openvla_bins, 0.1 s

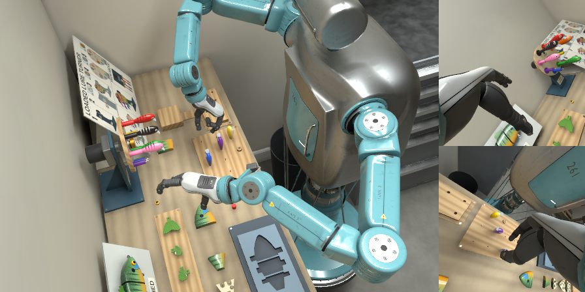R -42 -57 1386, -23 71 67, 97 18 15, 16, tips 15 25 125, 15 69 125, 7 43 74. L -90 128 1084, -44 48 76, 87 44 23, 96, tips 15 12 123, 21 -106 124, 4 -106 125. Base. Camera 1182, -8 -62 -78

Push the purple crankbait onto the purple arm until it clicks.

132 128 131 134 128 112 44 128 128 128 128 128 128 128 128 128 128 128 128 128 128 128 255 128 128 128 128 128 128 128 128 128 128 128 128
